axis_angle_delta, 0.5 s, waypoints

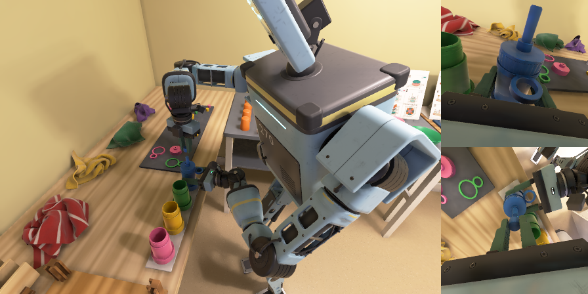R 355 -188 209, 0 0 -100, -66 75 0, 19. L 357 -186 72, 78 -60 -17, -61 -79 -1, 57. Base. Camera 445 464 718, -26 -75 -61, -95 32 1

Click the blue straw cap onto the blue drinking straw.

right position: 0.1 0.1 -0.7; rotation: 0.81 -0.49 -0.32 0.2; gripper: 0.9
left position: 0.0 0.0 0.0; gripper: 4.8
base: 0.0 0.0 0.0
